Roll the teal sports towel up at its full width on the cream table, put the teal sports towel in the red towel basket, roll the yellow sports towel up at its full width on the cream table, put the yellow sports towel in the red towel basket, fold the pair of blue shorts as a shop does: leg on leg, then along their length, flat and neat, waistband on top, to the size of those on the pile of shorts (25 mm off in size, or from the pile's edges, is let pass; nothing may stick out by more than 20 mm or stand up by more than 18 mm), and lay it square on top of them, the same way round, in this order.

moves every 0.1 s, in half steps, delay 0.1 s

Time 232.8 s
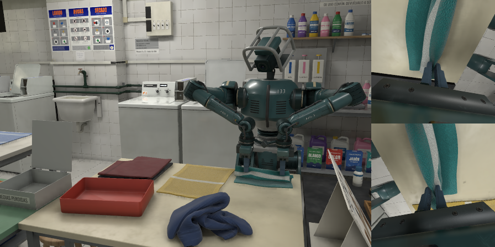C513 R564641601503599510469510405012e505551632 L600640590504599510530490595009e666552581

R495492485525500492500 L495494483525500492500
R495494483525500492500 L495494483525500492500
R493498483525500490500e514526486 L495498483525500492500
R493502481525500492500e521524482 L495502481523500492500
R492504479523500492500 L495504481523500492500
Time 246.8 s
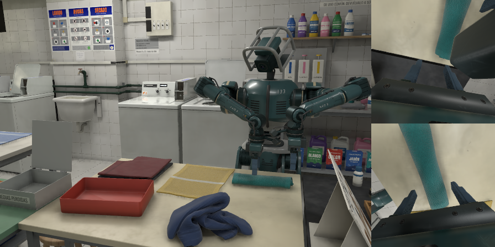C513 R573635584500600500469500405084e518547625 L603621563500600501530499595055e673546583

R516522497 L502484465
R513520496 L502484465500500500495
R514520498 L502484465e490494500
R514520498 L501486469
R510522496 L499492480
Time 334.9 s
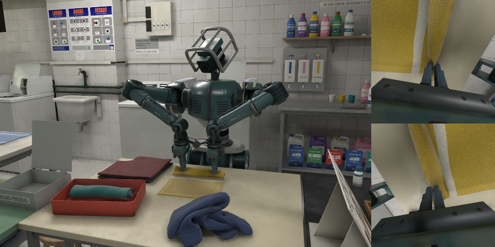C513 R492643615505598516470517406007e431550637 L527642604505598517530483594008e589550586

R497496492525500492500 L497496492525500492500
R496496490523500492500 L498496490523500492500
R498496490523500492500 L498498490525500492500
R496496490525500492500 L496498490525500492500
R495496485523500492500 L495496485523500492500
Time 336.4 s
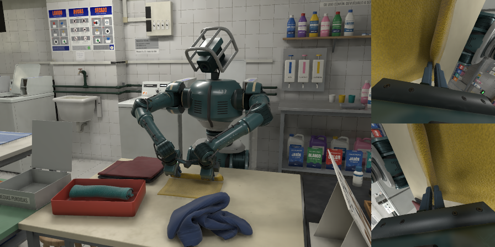C513 R487644600520574564477567429007e443572626 L522644589521574564522433571008e573573585

R497504496500500500500
L500500500
hold
hold
hold
L499500494498500500504
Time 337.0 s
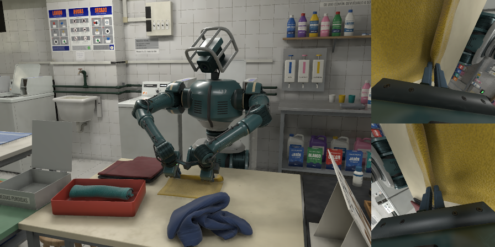C513 R487645600521574564477567429007e444573626 L522644589521574564523433571008e572574585

L496498488498500500510
L495496485496500501500
L493496485492500503503
L493492483487500504500
L495490483483500505503e510472496
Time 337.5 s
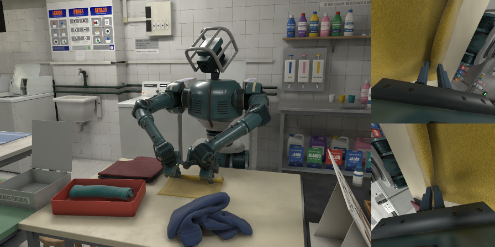C513 R487645600520574564477567429007e444572626 L521644586519577561524436573021e572573585

L495488485483500505500e512470496
L496488487483500507504e516470497
L497486492479500508500e522466496
L499486496477500508503e528464497
L500484500477500508500e530464499
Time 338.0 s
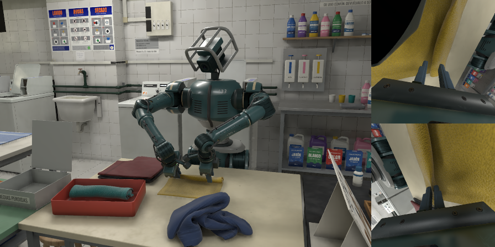C513 R487645600520574564477567429007e444572626 L520640583515587546527452583031e575565585

L500484500475500508503e529458501
L500484502475500508500
R500500500 L501484504475500508500
L504488510473500509500
L505492517471500509503
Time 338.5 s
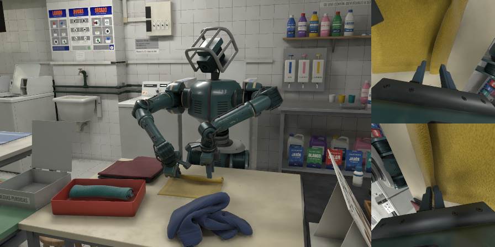C513 R487645600520574564477567429007e444573626 L520636583507597523530476593034e584553585

L506494525469500509500
L508494525467500510500
L508492525467500510500e511452514
L508492523469500509500e501452516
L506500523473500509500e494462513
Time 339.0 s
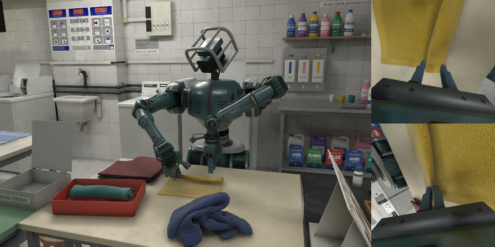C513 R487645600520574564477567429007e444573626 L523635590498600494530507595037e588542589

L506506523477500508503e491478510
L508510523479500508500e494496503
L508512523477500506500e495514495
L508512521477498506500
L503510520479500508500
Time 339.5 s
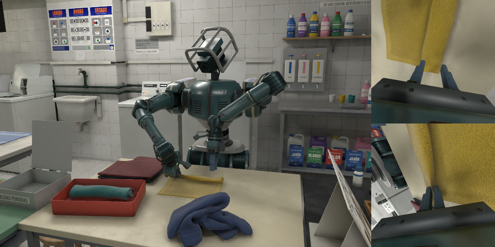C513 R487645600520574564477567429007e444573626 L525637596492596473529528591040e586541589

L502506514487500506500
hold
hold
hold
L493500481513500494492
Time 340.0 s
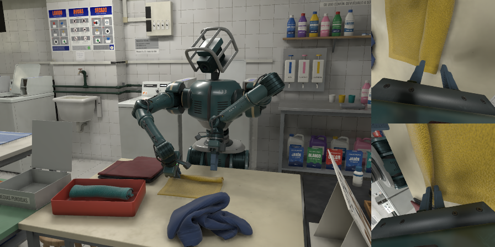C513 R487645600520574564477567429007e444573626 L525638597489594467528535589040e585541589

L486502464525500490483
L480502455531500491500
L483502458531500491484
L483500458531500491500
L483502460531500491495
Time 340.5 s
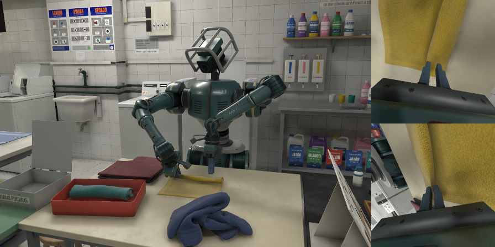C513 R487645600520574564477567429007e444573626 L521638587498600492530508595014e586545587

L487514468529502491500
L490526475525502492500
L494534479521500492500e476542492
L495534481519500495500e473538494
L496534488513500496500
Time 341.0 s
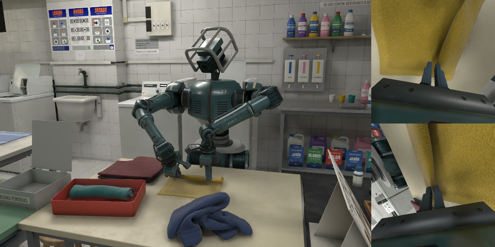C513 R487645600520574564477567429007e444572626 L518643581505599513530487594009e583554585

L500532498504500499510
L503518508
L507506515496500501522
L507502517492500501500
L505502515492500501500
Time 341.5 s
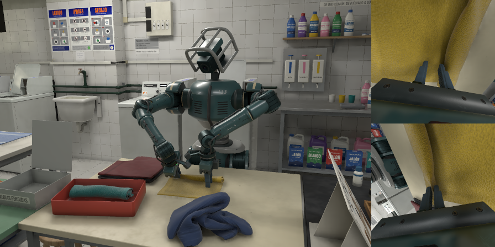C513 R487645600520574564477567429007e444573626 L518648582505599515530484594031e581559585

L504502510494500501500
hold
hold
hold
L506490501500500502497
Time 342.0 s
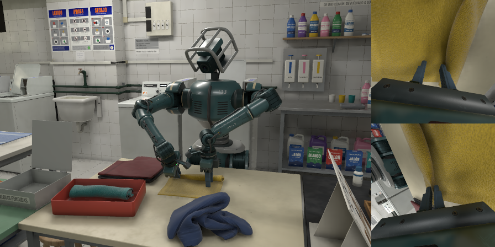C513 R487645600520574564477567429007e444573626 L519648583504599511530488594034e582557585

L512480502496498503503
L511470504491498506500
L506466511483500507509
L505464515481500507500e512450512
L505466519479500506500e508450513
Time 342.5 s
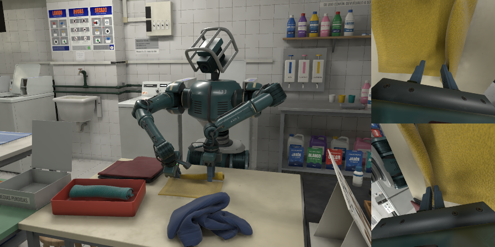C513 R487645600520574564477567429007e444573626 L521641586499600501530499595040e587549586

L509478527475500506500
L510492537473500509504e504472510
L513500540473500509500e499482506
L513500542471500509500e487482506
L513500542471500509500
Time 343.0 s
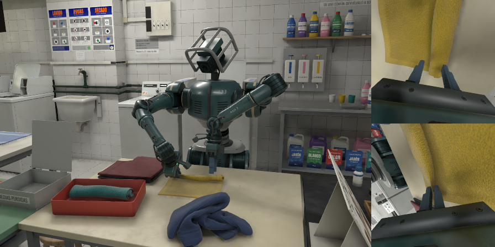C513 R487645600520574564477567429007e444573626 L524638593493598480529522593044e588542589

L511502541473500509506
L506516521475500508500
L500530502481500505500
L499532494
L499522496
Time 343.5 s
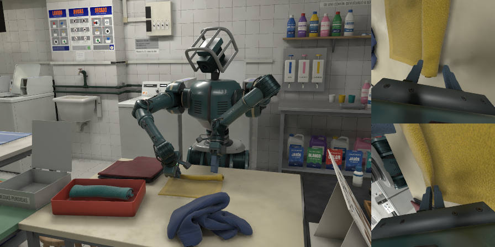C513 R487645600520574564477567429007e444573626 L525643599487590459528543586050e580545588

L500518498
L500516498502500500484e507522493
L497514496506500499500e517522491
L497510492508500499477e521520492
L499506492502500500500
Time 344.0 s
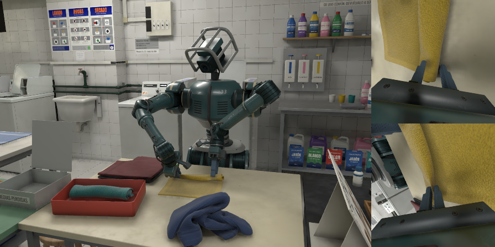C513 R487645600520574564477567429007e444573626 L525646598487591462528540587031e581549587

L499506494496500501500
hold
L500502500498500500500
hold
L500502500500500500490
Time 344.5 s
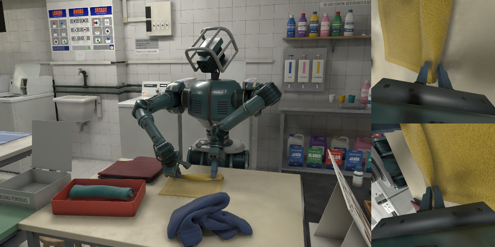C513 R487645600520574564477567429007e444572626 L525647597487591460528542587022e581551586

L500502500500500500490
L500502498500500500490
hold
L502502500500500500496
L502502500500500500496
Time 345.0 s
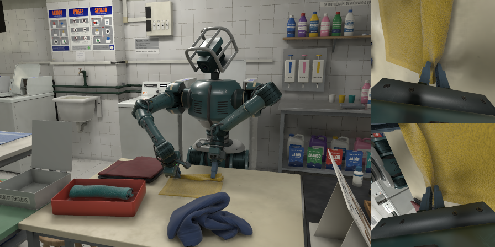C513 R487645600520574564477567429007e444572626 L525647597486591460528542586013e581551586

L502502500502500498490
hold
L502504502502500498495
L502506502500500500495
L502506502500500500495
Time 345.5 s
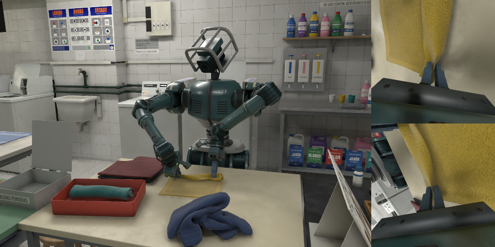C513 R487645600521574564477567429007e444572626 L525646597486591460528542586009e582551586

hold
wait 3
R499498496500500500505
R499498492500498500515
R498496490498498500500
R498496490492500503507
